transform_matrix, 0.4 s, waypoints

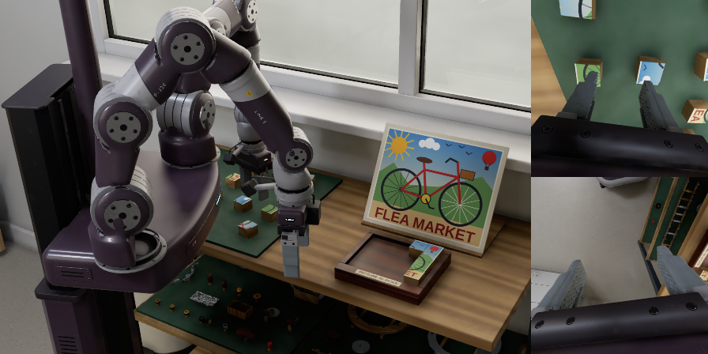R 341 -74 251, 0 0 -100, 0 100 0, 94. L 131 456 78, 0 0 -100, -79 61 0, 56. Base. Camera 585 -1274 1085, -21 85 -48, 98 21 -6
right matrix: -1.000 0.000 -0.002 0.341 0.000 1.000 -0.001 -0.074 0.002 -0.001 -1.000 0.251; gripper: 0.094
left matrix: -0.609 -0.793 -0.001 0.131 -0.793 0.609 -0.004 0.456 0.004 -0.002 -1.000 0.078; gripper: 0.056
base: 0.000 0.000 0.000

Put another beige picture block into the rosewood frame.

right matrix: -1.000 0.000 -0.001 0.341 0.000 1.000 -0.001 -0.074 0.001 -0.001 -1.000 0.251
left matrix: -0.538 -0.843 -0.001 0.090 -0.843 0.538 -0.006 0.474 0.005 -0.003 -1.000 0.073
